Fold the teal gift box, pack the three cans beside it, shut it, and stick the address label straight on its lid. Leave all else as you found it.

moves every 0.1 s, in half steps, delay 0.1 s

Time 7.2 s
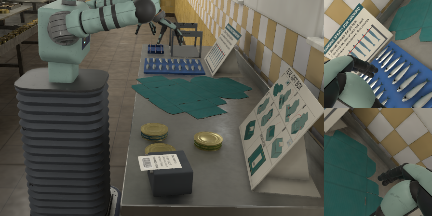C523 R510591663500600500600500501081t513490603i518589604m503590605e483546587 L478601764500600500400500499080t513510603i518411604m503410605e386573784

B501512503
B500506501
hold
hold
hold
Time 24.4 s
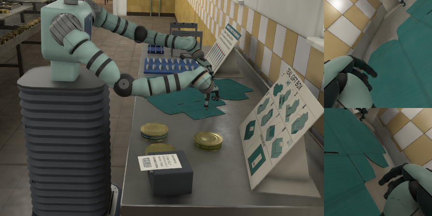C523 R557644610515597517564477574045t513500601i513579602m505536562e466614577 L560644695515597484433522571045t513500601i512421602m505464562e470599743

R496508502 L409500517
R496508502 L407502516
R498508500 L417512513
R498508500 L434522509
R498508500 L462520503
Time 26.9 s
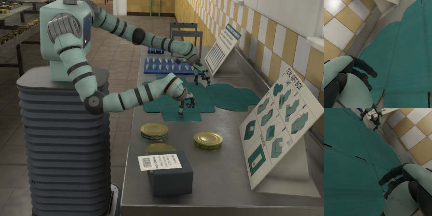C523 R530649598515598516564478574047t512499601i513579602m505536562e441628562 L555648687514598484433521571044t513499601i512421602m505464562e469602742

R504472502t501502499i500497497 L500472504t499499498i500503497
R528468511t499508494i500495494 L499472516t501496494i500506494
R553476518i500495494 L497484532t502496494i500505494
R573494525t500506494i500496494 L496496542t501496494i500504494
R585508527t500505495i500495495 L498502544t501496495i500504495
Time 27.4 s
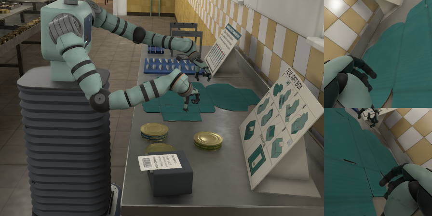C523 R537644600514597517564478574038t513505596i513573596m505536562e448624563 L556645691515597484433522571037t512495596i513427596m505464562e469600745

R589514527t500503500i500498500 L500510546t500496497i500503498
R583516525t500509499i501491498m500500498 L500514546t501494499i501506498m500500499
R547508516t500501499i500499499m500500501 L499508528t500499499i500501499m500500501
R512498504t500506498i500495498m500500499 Lt500497500i500502500m500500499
Rt500497498i500503499m500500501 Lt500501499i500498500m500500501
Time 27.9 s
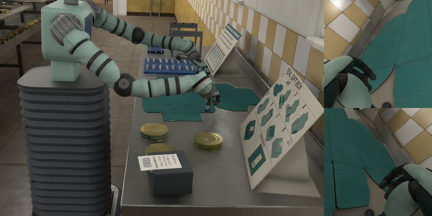C523 R558648606514597518564478574026t513513592i513565592m505536561e466613575 L557648702515597483433523571028t513489592i513433591m505464562e466601748

R496496498i500503500
R498498500 L496498500
R506500506500496500500 L488500508500496500500
R510504512500492500500 L478504511500492500500
R503518514 L482522505500494500500
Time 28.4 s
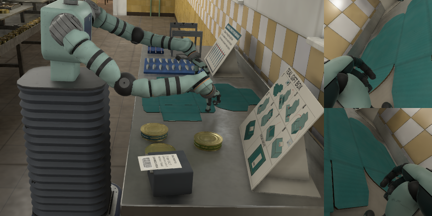C523 R559648606514597517563477575030t513510591i513569592m505536562e467612576 L555648703516597484432522570030t513490591i513431591m505464563e465602750

R497532514 L490534494
R495524516 L497524482e507506482
R495506520 L499506476
R497504516 L501502482t501500500
R500502512t504500500 L502500488t504499500
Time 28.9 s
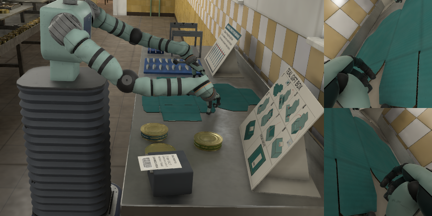C523 R559652610514597517561478576030t509510591i513569592m505536562e469612580 L553652701516598485431522569030t509491591i513431591m505464563e464603750

R500496510t506501500 L502494490t506498500
R500486510502500500500 L502484488t507497500
R497470514t508503500 L501468484
R495456520t509504499 L497454480t508496499
R493452528t510505498 L495450472t509495498
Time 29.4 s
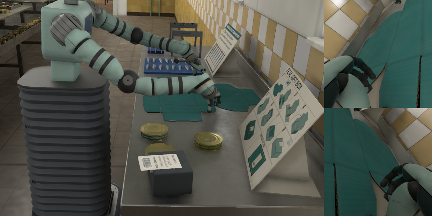C523 R560651611514598517561478576033t508507592i513569592m505536562e469612579 L554651700516598485431522569032t508492592i513431591m505464563e465602750

R493454536t512506498 L497456464t510494498
R494464542t513506498 L500464456t512494497
R496478544t514505498 L502474456t513495498
R499492528t515504498 L503488470t514497498
R502504506 L502502494t513500499
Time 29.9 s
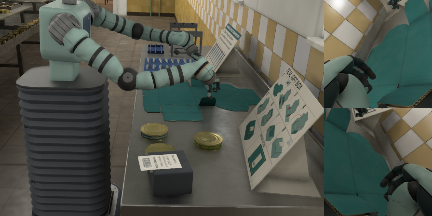C523 R558637618514598517560478577028t508513590i513569592m505536562e470609580 L553637694516598485431522569026t509486590i513431591m505464563e468596750

R503508480t511498500 L499506520t511503500
R500510458t508495501 L494508540t509505500
R498520448t504495501 L492520552t506505500
R496528446t496496501 L490528554t495504501
R495520466t491498501 L491518534t493503501
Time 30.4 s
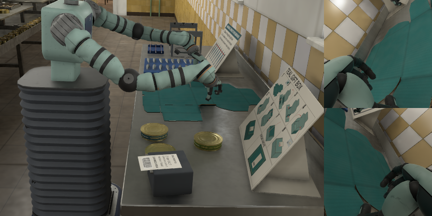C523 R560639611513598518561478576028t523512590i513569592m505536562e469610577 L554639701516598484431522569027t523487590i513431591m505464563e465597754

R496504488 L496504512t493502501
Rt495499500 Lt495501500
hold
R498502500500500498500 L498502498498500498500t498500500
R500530502506500494500 L500528496492498494500t499500500
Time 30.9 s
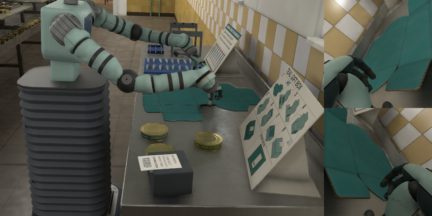C523 R560642606514597518561477576030t513510591i513569592m505536562e469610576 L553642705516597484431522569030t514490591i513431591m505464563e463599755

R500554506512500490500 L502552492488498488500
R497542524510500492500 L503544476492500490500
R494518542 L502518458
R494492544500500498500 L500492454
R494472540 L500472458
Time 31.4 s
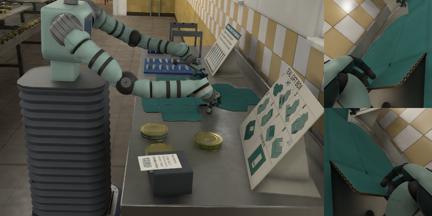C523 R560651612519595524559469574030t513510591i513569592m505536562e467614580 L555651700522595478432531567030t513490591i513431591m505464563e462606750

R493460538 L499458462
R492454540 L500454460
R494458544 L500458454
R494468550 L502466448
R494480554 L502480446
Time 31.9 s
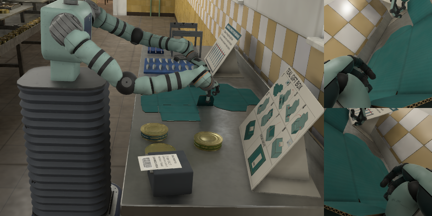C523 R559642623519595524559469575030t513510591i513569592m505536562e467614582 L555642688522595479432531567030t512490591i513431591m505464563e466602748

R494492556e505502536 L502492444500498500500e521492467
R494510552500506500500 L502510446500492500500
R496524546500514500500t501501500 L502524456500486500500
R497532536500518500500 L501532466500482500500
R497536526500518500500e489512516 L501536474500482500500
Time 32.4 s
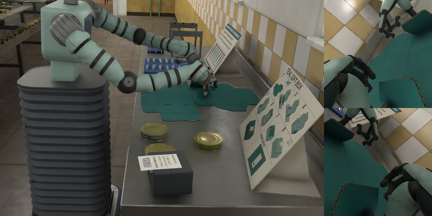C523 R559643637520595523563469571030t513510591i513569592m505536562e467616590 L557643674523595480428531563030t512490591i513431591m505464563e470602739

R497534516500514498500e494506506 L501532482500486498500t501500500
R498524506500510498500e496504500 L498526492500490498500
R498512502500506500500 L498514498500494500500
R498506500 L498504500
R500484492500492500500t502498501 L500482508500506500500
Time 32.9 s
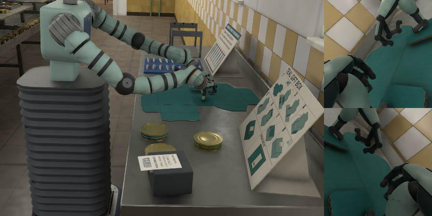C523 R559650641523595520571469564029t512512590i513569592m505536562e465618592 L557649670525595482422531554029t512489591i513431591m505464563e470606734

R501456482502484500500 L497456520500514498500t503501500
R499436466502482498500t501498500 L493438534500518498500t502501500
R496434450500484498500t500498500 L488434548500518500500
R494434438500486500500t499500500 L486434561498514500500t499500500
R493438426500490500500 L481438573498510500500
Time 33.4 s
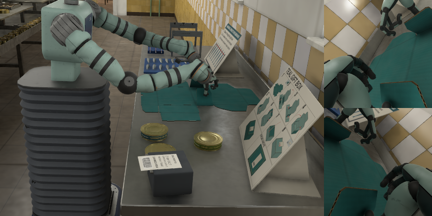C523 R559639634521595523563469571031t514510591i513569592m505536562e468615585 L556639677523595480429531563030t514490591i513431591m505464563e470599743

R481458417500494502500 L467456579502506502500
R465476415498498504500 L453474580502504504500
R453484414 L441484578502502504500
R445488420498498502500 L433488571504500504500
R430498439496498504500 L420498549
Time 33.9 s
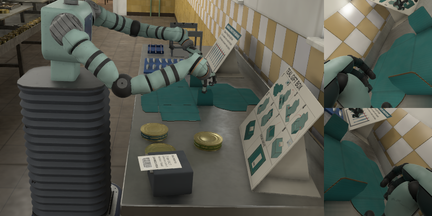C523 R554630614519596522560471575030t513510591i513569592m505536562e463614569 L549629696521595479431530566029t513490591i513431591m505464563e460594762

R415508463 L411506525502502504500
R407514478498500504500 L406514506502502504500
R404518488498500504500e429532467 L402518496502502504500
R404520492498500504500e427530473 L402518494502500504500
R404520492498500504500e425524471 L402520494502500504500
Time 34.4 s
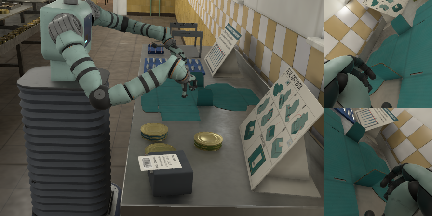C523 R529632602517597519560474576030t513510591i513569592m505536562e445621556 L523632705519596482431526567029t513490591i513431591m505464563e444591777

R406526494498498504500e423522475 L404526490502502506500
R412536499498498504500e425524485 L410534487
R434556509e434530507 L435554479502500502500
R459570518e449534526 L463568475502500502500
R481546513 L483546483
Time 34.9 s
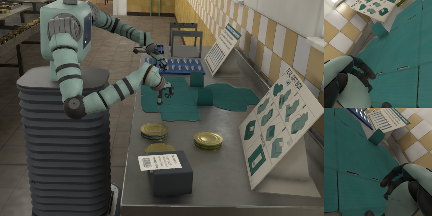C523 R506642602515597517560477576030t513510591i513569592m505536562e423629552 L500642702517597484430523568029t513490591i513431591m505464563e431596781

R494514506
hold
hold
R488498500 L488498502
R482500501 L482502503
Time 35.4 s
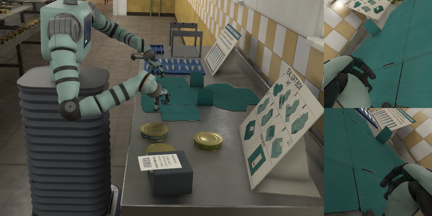C523 R504648604514597517560478577030t513510591i513569592m505536562e420632554 L498648700516597484430523568029t513490591i513431591m505464563e429601780

R486518503 L486518499
R494534508 L494534492
R497524516 L501524482
R499506522 L501506476
R499504518t501500500 L503502484
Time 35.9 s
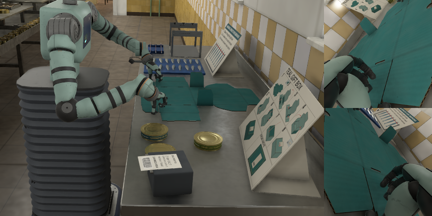C523 R501652606514597517560478577030t511511591i513569592m505536562e417633556 L495652698516597484430523568029t512490591i513431591m505464563e428605778

R502502512 L504500488
R504496508t506502500 L504494492t506498500
R502486510504502500500t507502500 L502484490t507497500
R499470514t508503499e508500504 L501470486498500498500t508497499
R495456518t509504498e516496503 L499456482t509496499
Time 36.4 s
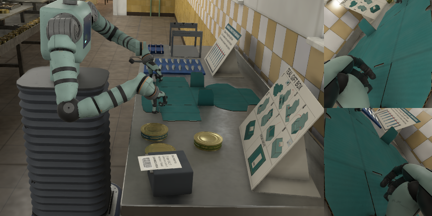C523 R502652608514598517560478577033t507508592i513569592m505536562e418633556 L496652697516598485430522568032t507492592i513431591m505464563e429605778

R493452526t510506498e522494501 L497452474t511495498
R495456534t512506497e526496503 L497454466t512494497
R494466542t514506497e526500511 L500462458t514494497
R496476542t515506498e521504515 L502474458t515494498
R499488528t516505498e512506512 L503488472t516496498
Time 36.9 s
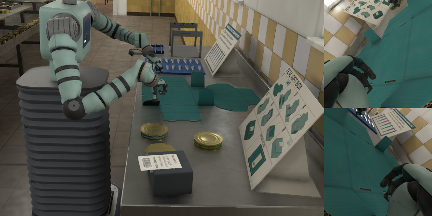C523 R501639612515598516560478577031t505510590i513569592m505536562e424631555 L496639692517598486431522569030t506490590i513431591m505464563e435602777

R502500508t516502498e498506506 L502500494
R503506482t514498499e484502495 L499506520t512502499
R502510458t510495500e474498487 L494508540t509505500
R498522448t507494500e466500487 L490518552t505505500
R498528446t493495502e468500491 L490528554t496505502
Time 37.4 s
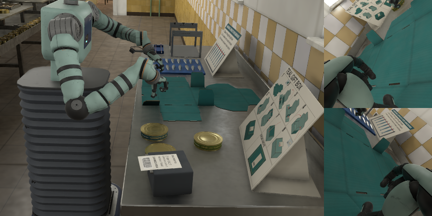C523 R502638610513598518561478576025t523515589i513569592m505536562e424630553 L497638694516598484431522569025t522485589i513431591m505464563e433600779

R499520466t490496502e482500497 L495522534t493504501
R500506488t490498501e494500500 Lt493502501
Lt494501500
Lt496500500
Rt499500500
